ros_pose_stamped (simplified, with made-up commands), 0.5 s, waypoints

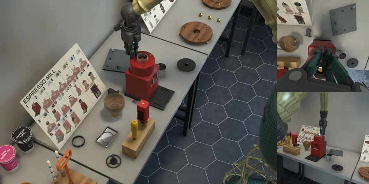R 801 -293 249, 0 -1 -100, -49 -87 1, 8. Base. Camera 485 972 1452, 14 -64 -75, -98 -21 0
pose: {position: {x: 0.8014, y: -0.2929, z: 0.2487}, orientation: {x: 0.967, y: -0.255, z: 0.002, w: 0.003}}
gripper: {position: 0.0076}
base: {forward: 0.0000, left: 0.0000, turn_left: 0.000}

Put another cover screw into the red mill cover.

pose: {position: {x: 0.8009, y: -0.2928, z: 0.2469}, orientation: {x: 0.967, y: -0.255, z: 0.003, w: 0.003}}
gripper: {position: 0.0000}
base: {forward: 0.0001, left: 0.0000, turn_left: 0.000}
